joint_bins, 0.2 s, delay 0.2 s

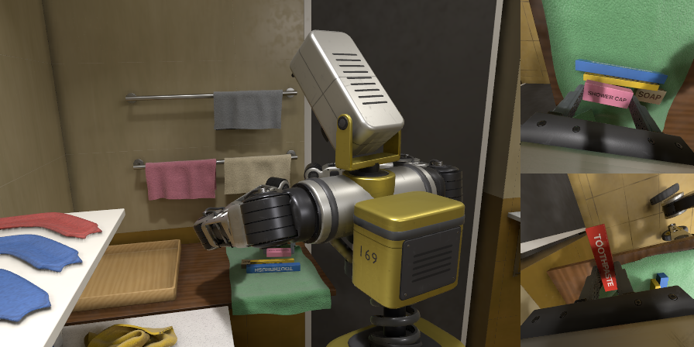R joints 83 36 -88 91 81 -87 -18, 492 -161 82, 5 -2 -100, -96 29 -5, 25. L joints 67 8 -71 80 64 -100 39, 459 -9 59, 0 0 -100, 45 89 0, 78. Torso joints 411. Base. Camera -528 501 571, 89 -41 -23, -42 -91 -3

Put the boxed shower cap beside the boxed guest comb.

128 128 128 128 128 128 128 47 127 127 128 124 126 130 131 168 128 128 128 128
